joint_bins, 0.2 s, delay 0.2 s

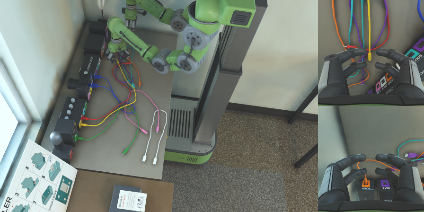R joints 11 -13 41 87 115 154 13, 443 -269 74, 1 0 -100, 0 100 0, 18, tips 19 -17 131, 18 17 130, -18 17 131, -18 -18 130. L joints -28 4 35 68 127 139 3, 475 -13 54, -1 1 -100, 88 47 0, 19, tips 18 17 131, 18 -17 130, -18 -17 131, -18 18 131. Torso joints 695. Base. Camera 207 1142 1337, 0 -57 -82, -99 -11 8

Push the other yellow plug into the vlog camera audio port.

128 128 128 128 128 128 128 37 128 128 128 128 128 128 128 128 128 128 128 128 128 128 128 128 128 128 128 37 128 128 128 128 128 128 128 128 128 128 128 128 128 128 128 128
